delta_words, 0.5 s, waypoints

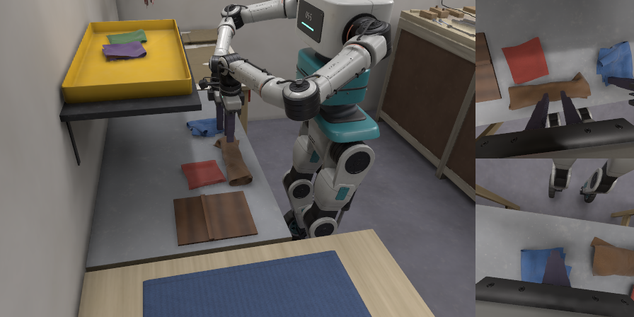R -62 740 1317, 0 100 -1, 20 -1 -98, 0. L -21 654 1103, -2 100 7, -21 -7 98, 30. Base. Camera 756, 1 56 83, 100 -1 0

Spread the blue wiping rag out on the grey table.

R left 1 up 9 away 5 tipaway 1 open 26 L right 0 B500500500
